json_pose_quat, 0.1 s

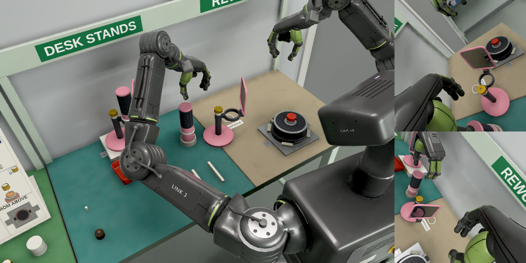R 486 -105 1101, -2 0 -100, 83 56 -1, 30, tips 15 24 124, 24 69 125, 6 69 125, -10 40 66, -21 39 59. L 538 160 1019, 0 -1 -100, -32 95 -1, 55, tips 15 -11 124, 24 -81 125, 7 -82 125, -10 -40 65, -21 -39 58. Base. Camera -218 433 1647, 67 -24 -71, -38 -92 -4
{"right": {"position": [0.486, -0.105, 1.101], "rotation": [0.007, -0.471, -0.882, 0.003], "gripper": 0.030, "thumb": [0.015, 0.024, 0.124], "index": [0.024, 0.069, 0.125], "middle": [0.006, 0.069, 0.125], "ring": [-0.010, 0.040, 0.066], "little": [-0.021, 0.039, 0.059]}, "left": {"position": [0.538, 0.160, 1.019], "rotation": [0.001, -0.163, 0.987, -0.003], "gripper": 0.055, "thumb": [0.015, -0.011, 0.124], "index": [0.024, -0.081, 0.125], "middle": [0.007, -0.082, 0.125], "ring": [-0.010, -0.040, 0.065], "little": [-0.021, -0.039, 0.058]}, "base": [0.000, 0.000, 0.000]}

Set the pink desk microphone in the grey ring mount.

{"right": {"position": [0.486, -0.104, 1.101], "middle": [0.006, 0.070, 0.125]}, "left": {"position": [0.543, 0.184, 1.005], "rotation": [0.001, -0.170, 0.985, -0.003], "index": [0.024, -0.082, 0.125], "ring": [-0.010, -0.041, 0.066], "little": [-0.021, -0.039, 0.059]}}
